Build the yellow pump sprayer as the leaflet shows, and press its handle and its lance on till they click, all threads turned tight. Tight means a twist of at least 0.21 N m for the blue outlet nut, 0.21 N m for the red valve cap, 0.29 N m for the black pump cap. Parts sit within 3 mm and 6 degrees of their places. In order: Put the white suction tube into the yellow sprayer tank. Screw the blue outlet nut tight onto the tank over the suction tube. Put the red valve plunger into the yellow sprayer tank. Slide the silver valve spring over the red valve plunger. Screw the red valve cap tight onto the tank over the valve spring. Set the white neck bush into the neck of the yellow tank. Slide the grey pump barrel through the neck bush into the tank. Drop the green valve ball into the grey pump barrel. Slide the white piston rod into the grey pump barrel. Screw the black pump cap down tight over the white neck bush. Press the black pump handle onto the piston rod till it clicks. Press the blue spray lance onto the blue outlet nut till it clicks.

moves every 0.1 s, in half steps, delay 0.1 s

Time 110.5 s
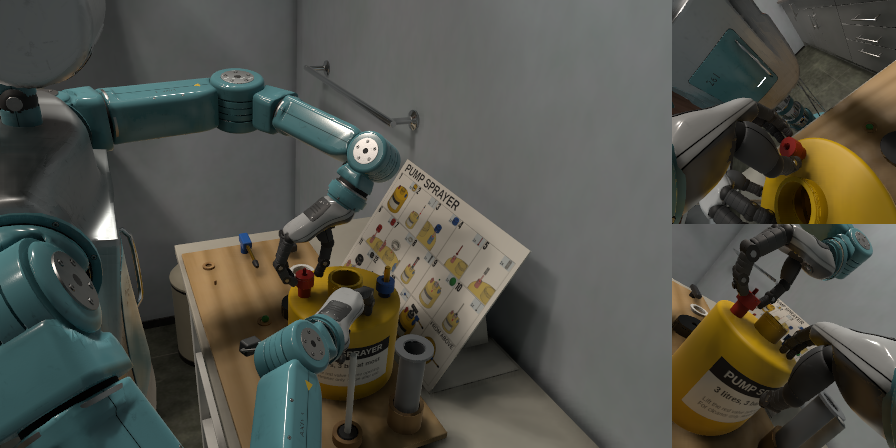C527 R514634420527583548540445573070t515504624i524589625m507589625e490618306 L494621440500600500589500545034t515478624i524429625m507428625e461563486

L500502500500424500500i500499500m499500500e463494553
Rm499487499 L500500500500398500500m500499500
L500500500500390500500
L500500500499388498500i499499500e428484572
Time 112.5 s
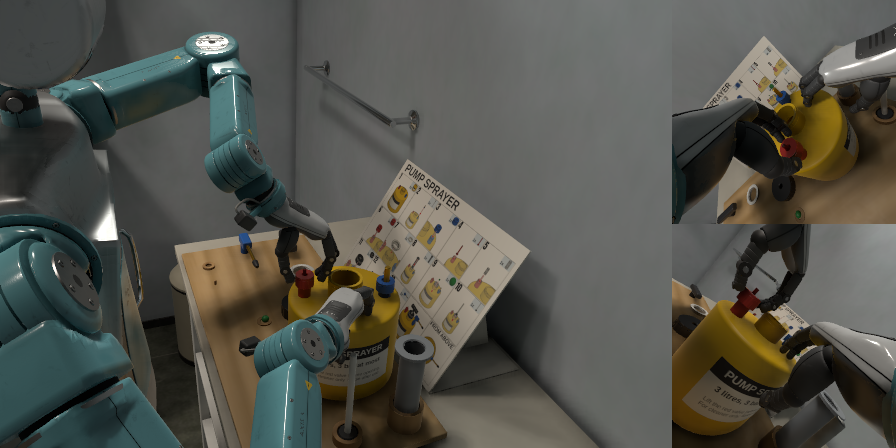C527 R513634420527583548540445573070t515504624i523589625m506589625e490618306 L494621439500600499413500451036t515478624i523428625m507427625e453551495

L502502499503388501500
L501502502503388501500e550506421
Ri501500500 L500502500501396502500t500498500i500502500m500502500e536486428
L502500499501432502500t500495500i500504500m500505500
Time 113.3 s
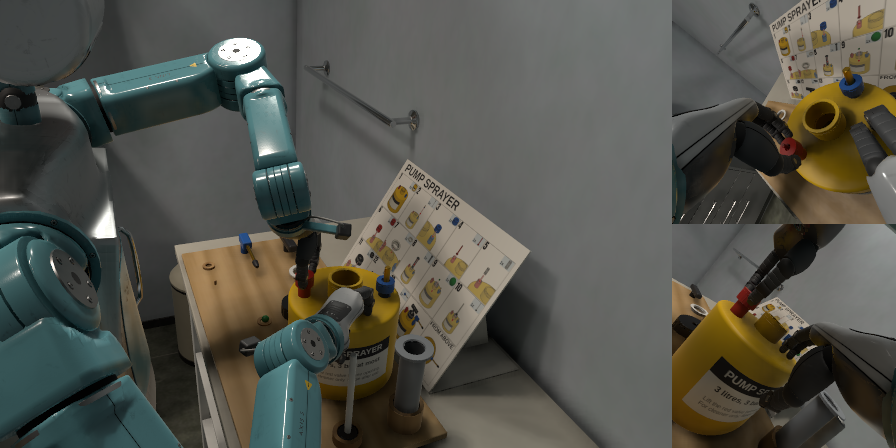C527 R513634419527583548540445573070t515504624i524589625m507589625e489617306 L494621439500600500487500401027t515475624i523433625m507433625e464550476

L503500501500512500500t500496499i500501500m500501499
Ri499500500m499488500 L502502499500548500500t501486497i500503499m499504498
L502502499500588500500t502479495i499506498m499507497
L500500500498606501500t501480494i499508497m500509496
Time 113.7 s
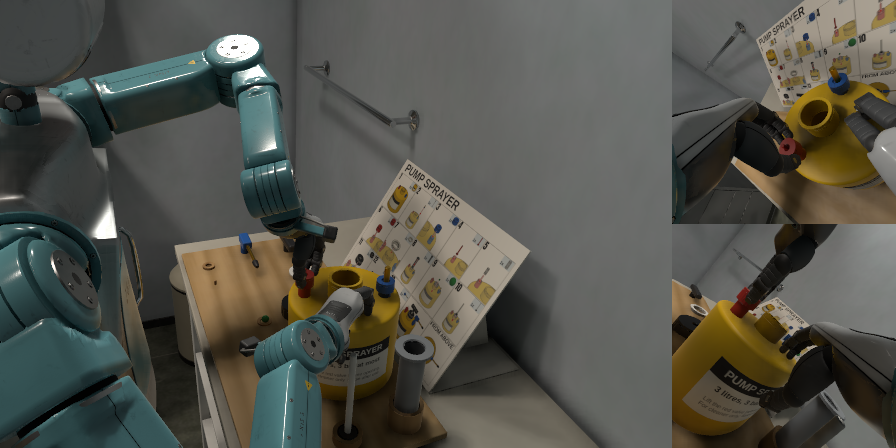C527 R513634419527583548540445573070t515504624i524590625m506590625e489617306 L494621439500600500454500411024t516473624i524434625m506434625e462548481

L499500503498608501500t501480494i499509497m500510496e448480573
L501502502500610500500t500481494
L501500502500610500500i499509498m500510497e427488582
L501500502498610501500
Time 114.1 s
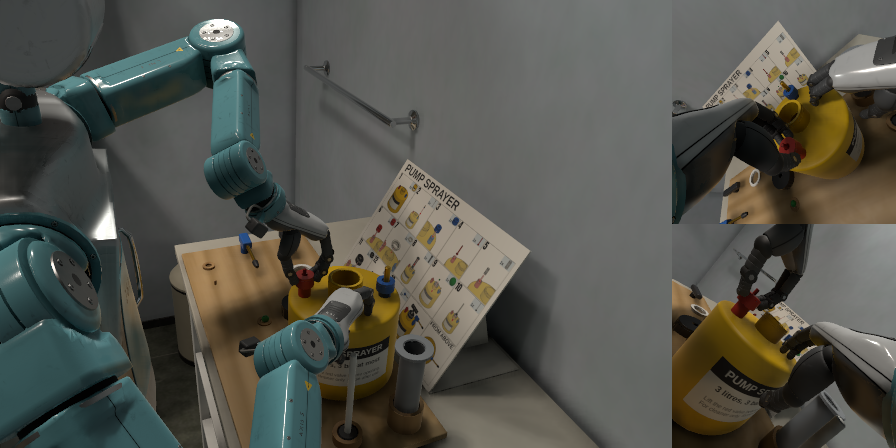C527 R513634419527583548540445573070t515504624i523590625m506590625e489618306 L494621439500600501407500463022t516472624i524435625m506434624e453545492

L501502502498608501500e425494564
Rm500487499 L499502503498602501500
L499502503498596501500e461468514
L501502502498580501500e483448489
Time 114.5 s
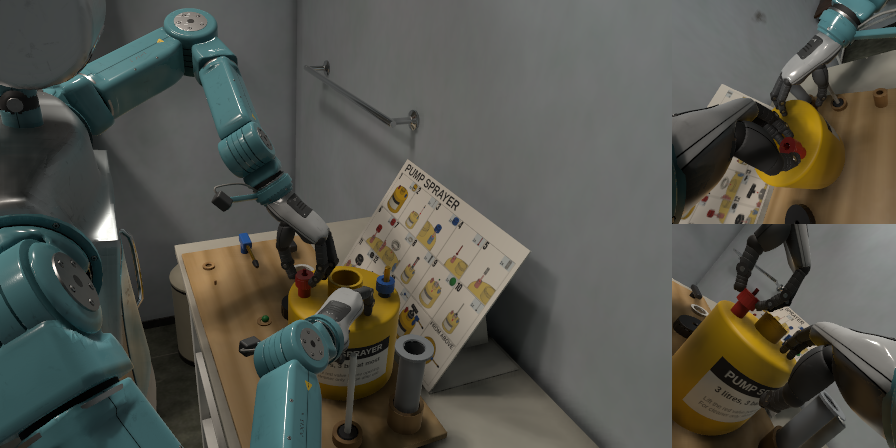C527 R513634420527583548540445573070t515504624i523590625m506589625e490618306 L494621439500600501412499547022t516472624i524435625m506434625e437541506

Rm500488500 L501502502498560501500
L504502502500546500500e503490493
L504500502500542500500e497540521
L504500502500544500500
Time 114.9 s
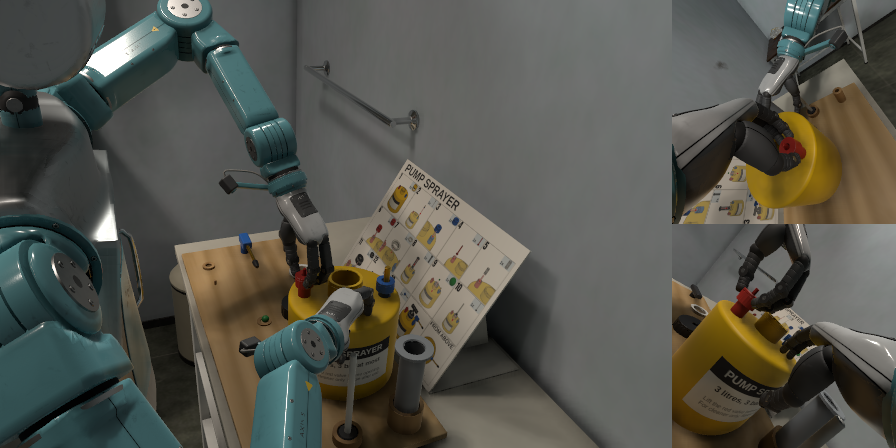C527 R513634419527583548540445573070t515504624i523590625m506590625e490618306 L494621439500600501433500574022t516472624i524435625m506434625e437536503

Re501500504 L503502501500556500500e502598532
L503502501500574500500e515608519
L502502503498588501500
L504502502500598500500
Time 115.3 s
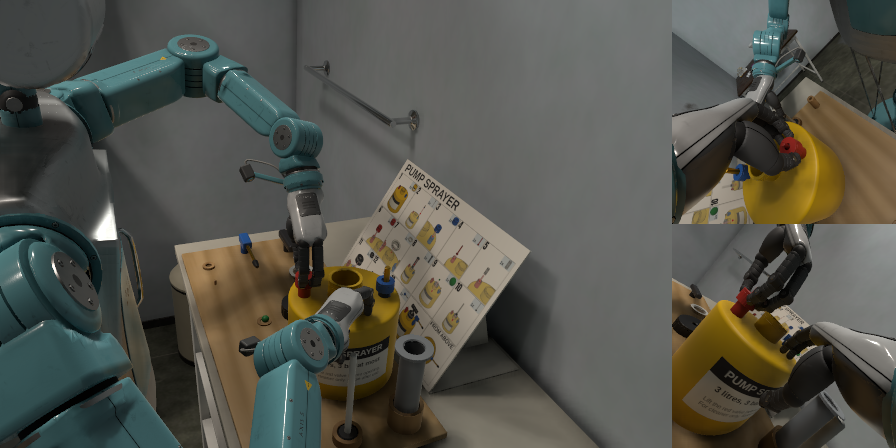C527 R513634419527583548540445573070t515504624i523590625m506590625e489618306 L494621440500600500482500598022t516472624i524435625m506434625e440558509

L504502502500606500500
L504502502500610500500e573522437
Re507496503 L503502501502610499500t499481494
L503502501502610499500
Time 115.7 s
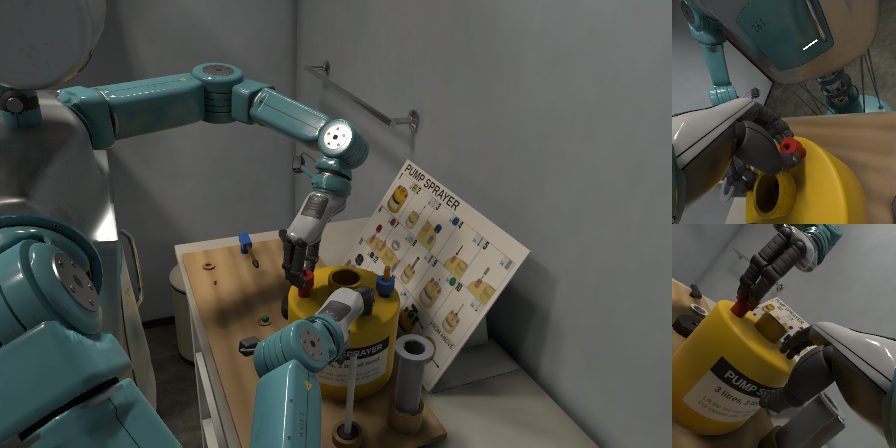C527 R513634419527583548540445573070t515504624i523590625m506590625e490618306 L494621440500600499549501587022t516472624i524435625m506434625e450564500

L503500501503600501500t499487496i499506498m500507497e555492425
L503500501503562501500t500496499i500502499m500502499
L503500501504524499500t501500500i500499500m500499500
Lt500501500i500498500m500499500
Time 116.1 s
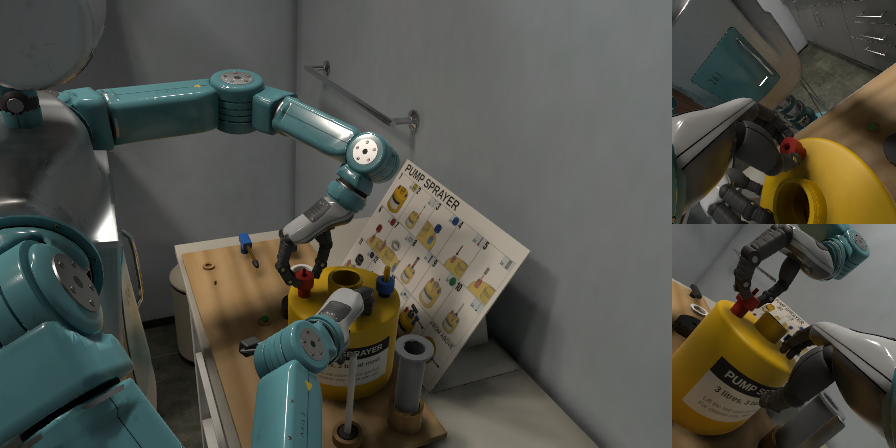C527 R513634419527583548540445573070t515504624i523590625m506589625e490618306 L494621439500600500589501545025t517473624i525434625m506433625e461564486

Lt500502500i500498500m500498500
L502502503500500500500t500502500i500498500m500498500
Lt499504500i500496500m500495500
Lm500495500
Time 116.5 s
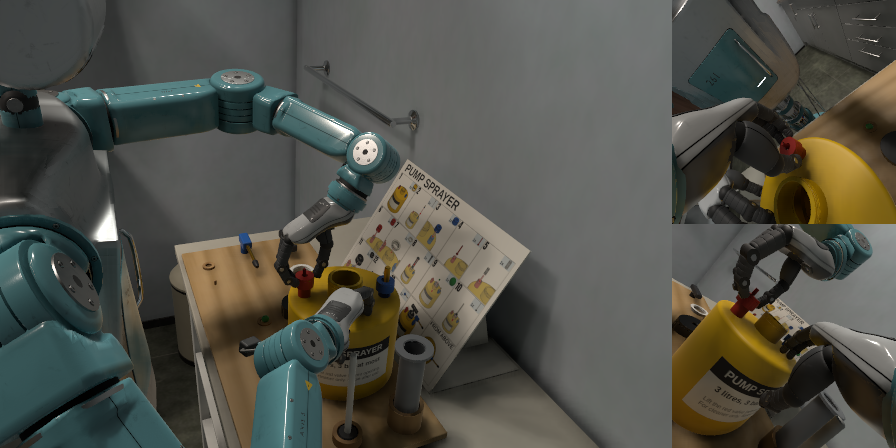C527 R513634419527583548540445573070t515504624i523590625m506589625e490618306 L494621440500600500589500545030t517476624i524431625m506430625e461564486

Lt499503500
L502500499500472500500m500499500
L500500500500428500500i499499500m500501500e466492549
Rm500487499 L498502501500400500500
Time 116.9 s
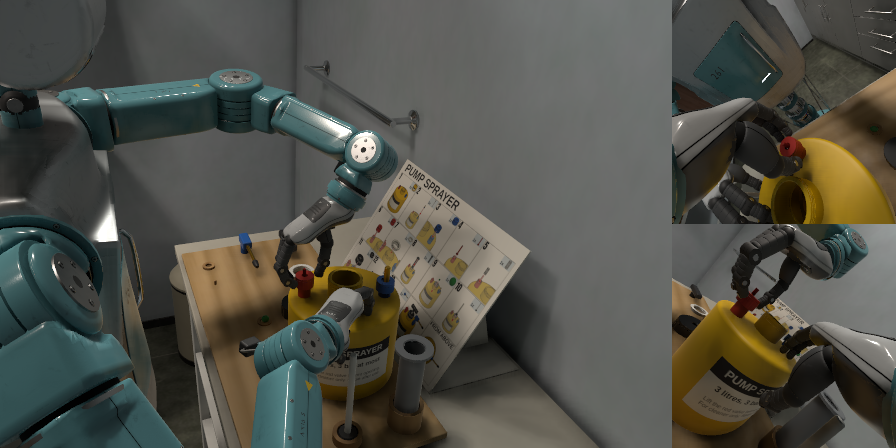C527 R514634419527583548540445573070t515504624i523590625m507589625e490617306 L494621440500600500576500565036t516478624i524428625m506427625e458563491

L498500501499390498500
L500502500499388498500e430482571
L503500501500390500500
L500500500497398499500
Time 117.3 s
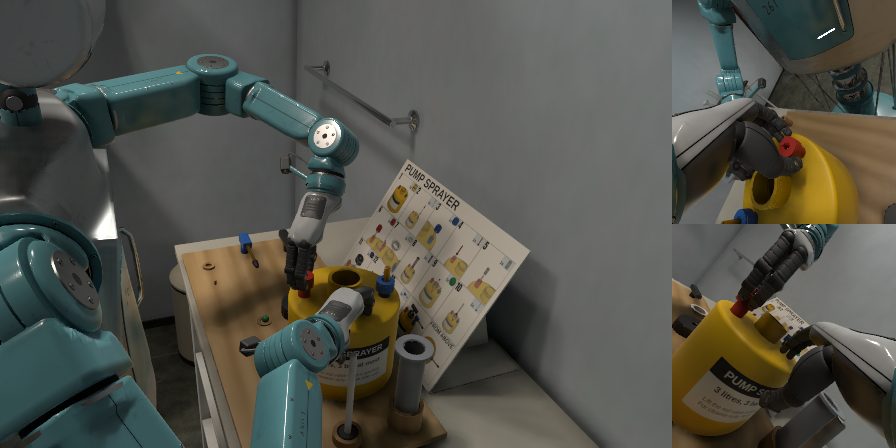C527 R514634420527583548540445573070t515504624i523590625m507589625e490617306 L494622440500600502514498599036t516478624i524428625m506428625e447561503

L500500500497408499500e451444528
Re504502502 L500500500499416498500
Rm500488500 L502500499499430498500
L501496497497446499500
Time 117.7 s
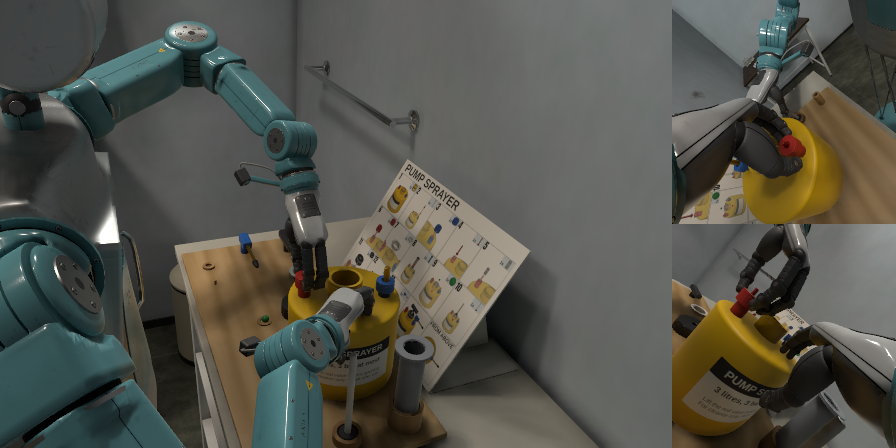C527 R514634420527583548540445573070t515504624i523590625m507589625e490618306 L494622440500600501450499587036t516478624i523428625m506428625e437549508

L500502500498452501500e502444474
L500502500501454502500e501478490
Ri501500500 L499502498501450502500e495528518
L502502499500432500500e502572528
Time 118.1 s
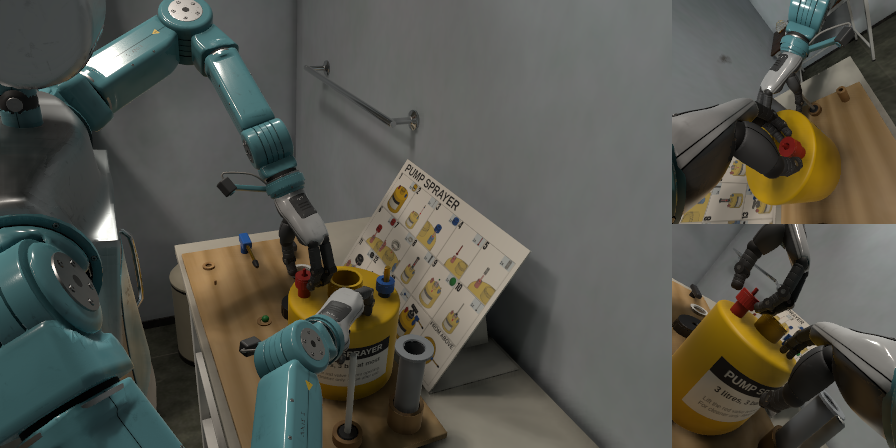C527 R514634419527583548540445573070t515504624i523590625m507590625e490617306 L493622439499600501420499560036t516478624i523428625m506428625e436540506

Rm499488500 L504500502499416498500e516574516
L506498501499404498500
L504498499501396497500e564512455
L504500499501392497500
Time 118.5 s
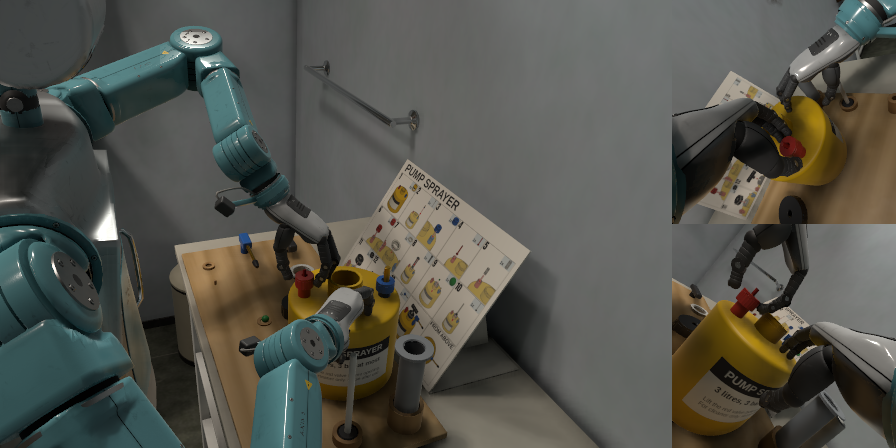C527 R513634420527583548540445573070t515504624i524590625m506589625e490617306 L494621439499600500400499496036t516478624i523428625m506428625e444550504

L504500499502390499500e581502420
L503502501501388502500e575494411
L503502501501388502500
L503502501503390501500e553516424
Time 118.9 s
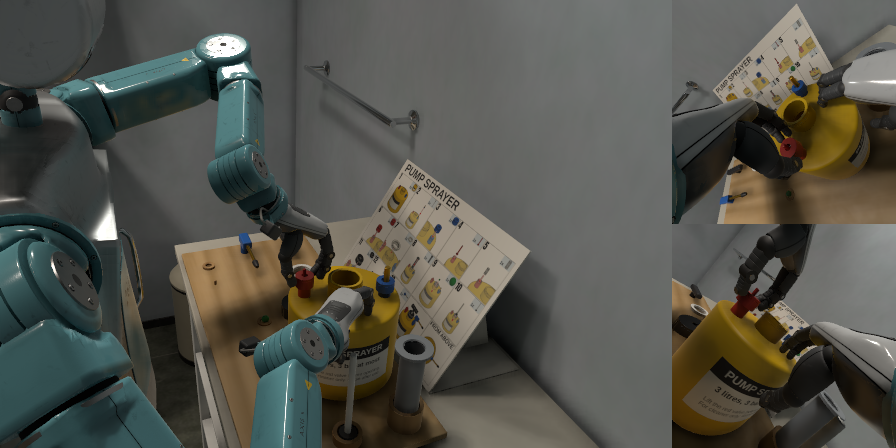C527 R513634419527583548540445573070t515504624i524590625m506590625e490617306 L494621439501600499435500424036t516478624i523428625m506428625e459551487

L500502500501392502500t499499500m500501500e541498425
L499502498501420502500t499496500i500504500m500505500e524480443
L502500499501460502500
Lt500496500i500504500m500505500
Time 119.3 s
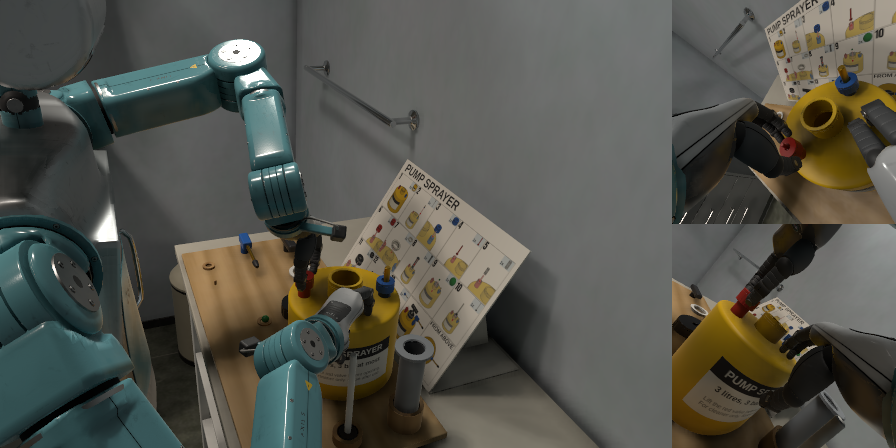C527 R513634419527583548540445573070t515504624i524590625m506590625e490618306 L494621439500600500485500401031t515476624i523429625m506430625e464550477

L501502502500500500500t500496500i500504500m500505500
L503502501500504500500t500499500i500504500
L503500501500506500500i500502500m500501499
L500502500500536500500t501492498i500502499m500504498
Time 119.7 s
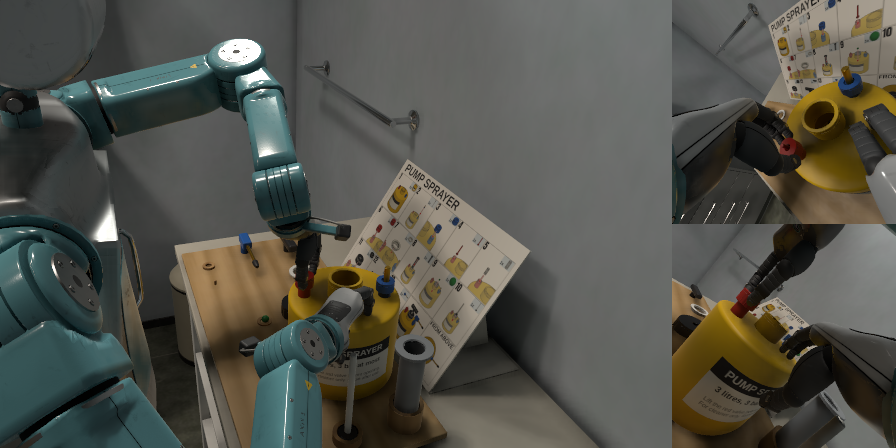C527 R513634419527583548540445573070t515504624i524590625m506590625e490618306 L494621439500600500486500401026t515475624i524434625m506434626e465550476

Rm500488499 L500502500500578500500t502483496i499505499m500508497
L501500502500602500500t502479494i499508498m500510496e465476552
L501500502500608500500t501481494i499508498
L501502502500610500500t500480494i499509497m499511496e442482575
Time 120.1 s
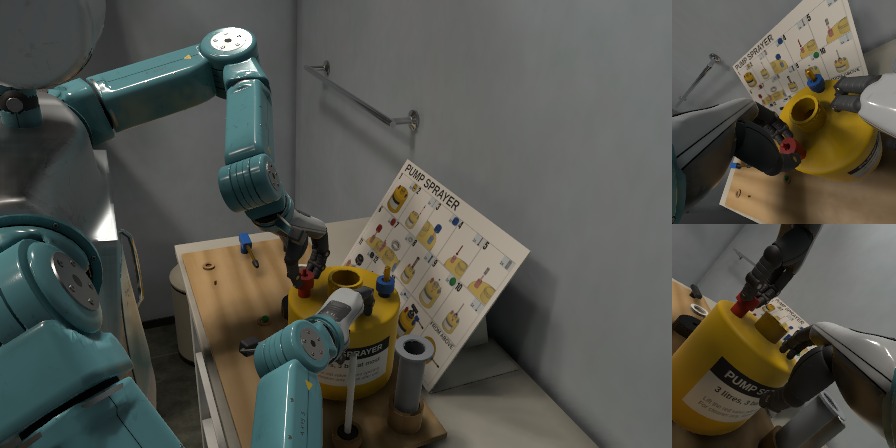C527 R513634420527583548540445573070t515504624i524590625m506589625e490617306 L494622439500600500427500432023t516472624i524435625m507434625e458546487

L501502502498610501500
Ri499499500m500488500 L501500502499610503500e423494580
L501500502500608500500
L498502501498604501500e436488548
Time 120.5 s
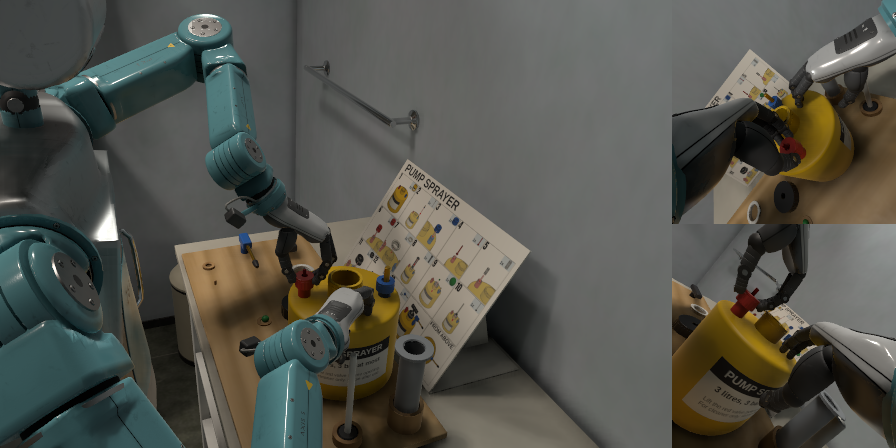C527 R513634420527583548540445573070t515504624i524590625m506589625e490618306 L494622439500600501400500507022t516472624i524435625m506435625e443544503

L499502503498598501500
L499502503498584501500e481448489
L501502502498562501500
L502502503498546501500e504464478
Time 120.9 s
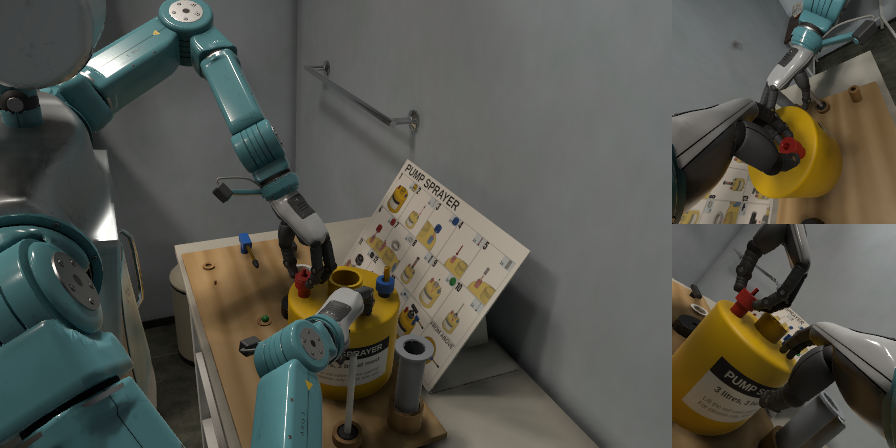C527 R513634419527583548540445573070t515504624i523589625m507590625e490617306 L493622439500600501423500564022t515472624i524435625m505434625e437535503

L504500502498540501500e500514507
L504500502500540500500t500483495i499508498
L503502501500542500500t500487497i499506499m501508498e493582540
L503502501500558500500e502612535
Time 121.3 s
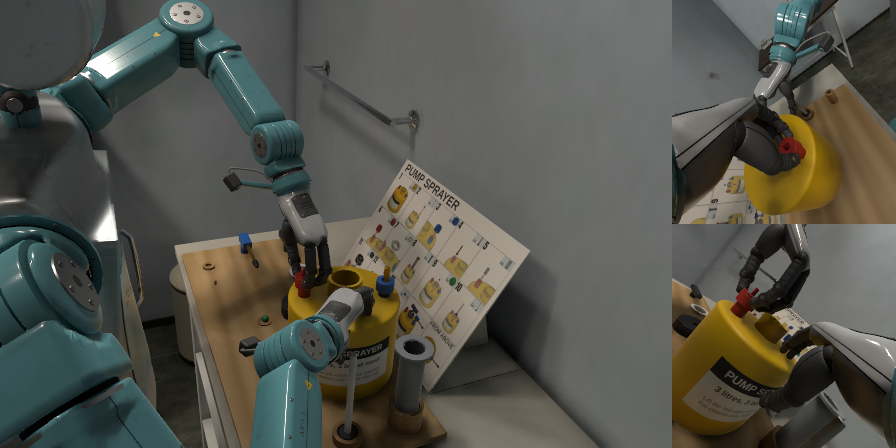C527 R513634419527583548540445573070t515504624i523589625m506590625e490618306 L494622439500600500445500584023t515472624i524435625m506434625e437544507

Ri501499501 L504500502500578500500t500485496e515618519
L502502503500592500500t500483495i499507498m500509497
L502502503500600500500t500481494i499508498m499511496
L504502502500608500500t500480493i499509497
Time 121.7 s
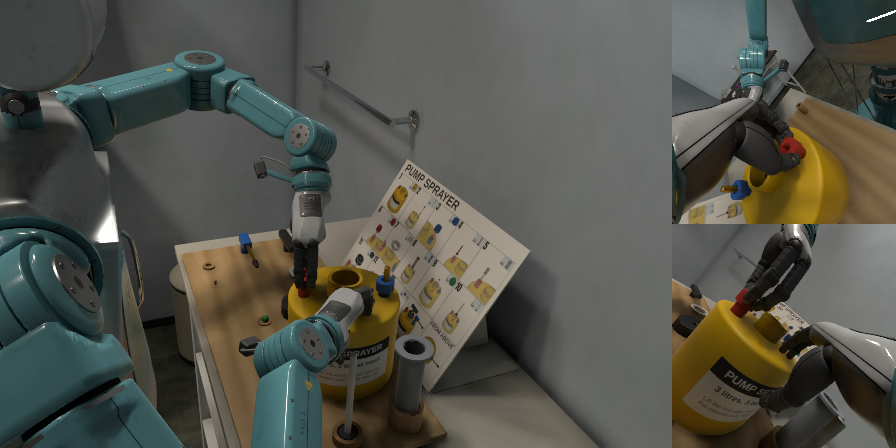C527 R513634419527583548540445573070t515504624i524589626m507590625e490618306 L494622440500600500497500600023t515472624i524435625m507434626e440561508

Ri500499500m500487500 L503502501501610502500t500481494m500512495e574516431
L503502501503610501500
L503502501502610499500e567494417
Ri500500499m499488500 L503500501502590499500t500489497i499505499m499506498
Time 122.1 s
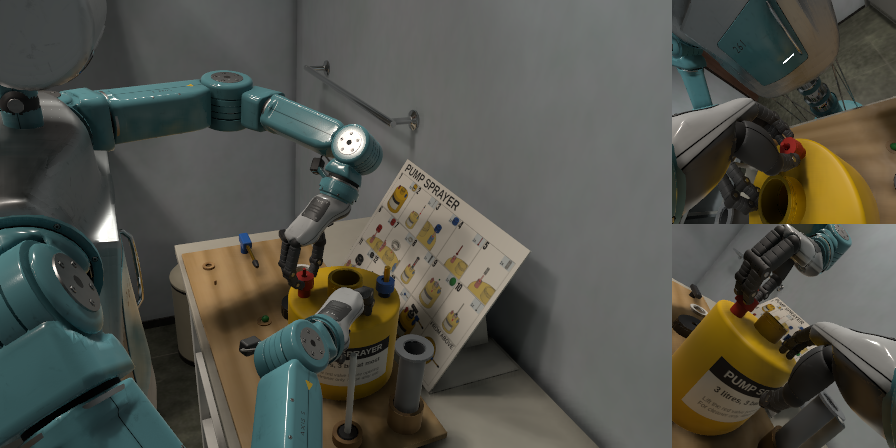C527 R514634419527583548540445573070t515504624i524589626m507589625e490618306 L494622440500600499570501571022t515472624i524435625m507434626e455566495

L503500501503548501500t500499500i499500500m499500500
L503500501503516501500t500501500i500499500m499499500
L504502502503504498500t500501500i500498500m500498500
Lt500501500i500498500m500498500
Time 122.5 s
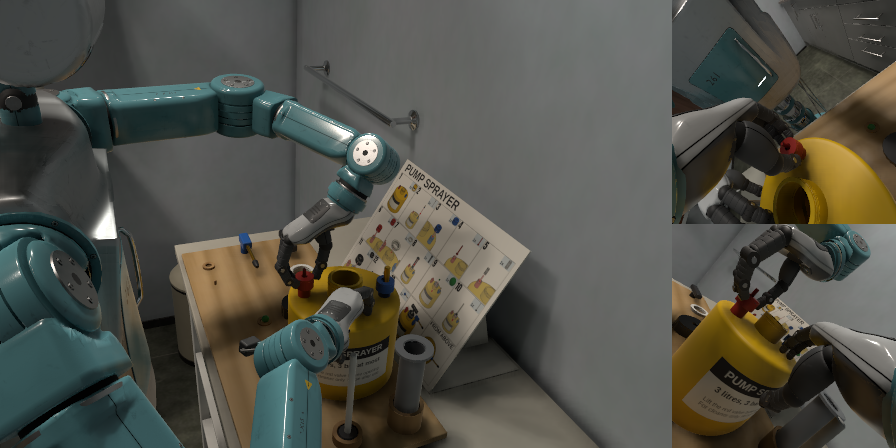C527 R513634420527583548540445573070t515504624i524589625m506589625e490617306 L494622439500600500589500545026t515474624i524433625m506432626e461565486

L501502502t500502500i500498500m500497500
Lt500505500i500495500m500494500
Lt500504500m500496500
Li500497500
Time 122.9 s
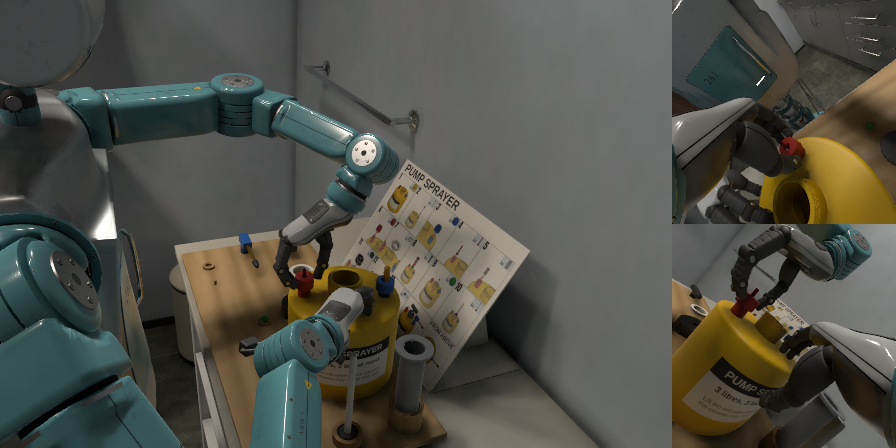C527 R513634420527583548540445573070t515504624i524589625m506589625e490617306 L494622440500600500589500545033t515477624i524429625m506428626e461565486

L503500501500482500500e493492512
L501500502500442500500
Rm500488499 L499500503500406500500m501501499e448498570
L499500503497392499500
